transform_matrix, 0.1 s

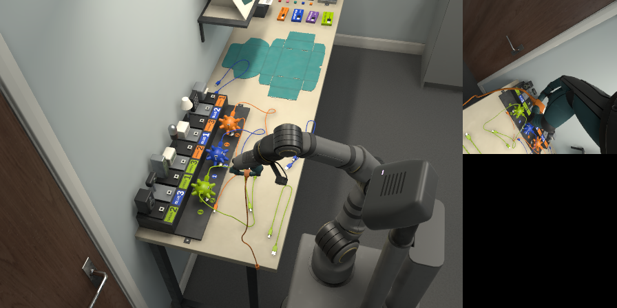R 326 9 511, 4 -25 -97, 99 16 0, 5, tips 16 26 91, 16 50 92, 5 37 52. Base. Camera 91 718 1491, 23 -60 -77, -96 -28 -7
matrix: -0.160 0.986 0.041 0.326 0.953 0.165 -0.254 0.009 -0.257 -0.002 -0.966 0.511; gripper: 0.005; thumb: 0.016 0.026 0.091; index: 0.016 0.050 0.092; middle: 0.005 0.037 0.052
base: 0.000 0.000 0.000

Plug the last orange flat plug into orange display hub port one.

matrix: -0.160 0.986 0.040 0.328 0.953 0.165 -0.254 0.004 -0.257 -0.002 -0.966 0.525; gripper: 0.000; thumb: 0.016 0.031 0.089; index: 0.016 0.045 0.089; middle: 0.005 0.038 0.052
